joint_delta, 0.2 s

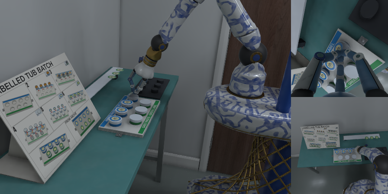R joints -6 29 -2 121 -26 7 -147, 549 25 66, 40 -3 -91, -91 5 -40, 0, tips 0 -3 143, 5 6 146, -4 6 146. Torso joints 500. Base. Camera 308 1246 578, 14 -91 -40, -98 -18 6

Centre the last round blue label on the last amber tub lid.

R627530641418536653430542t500522482i466477464m534477464 B500500500
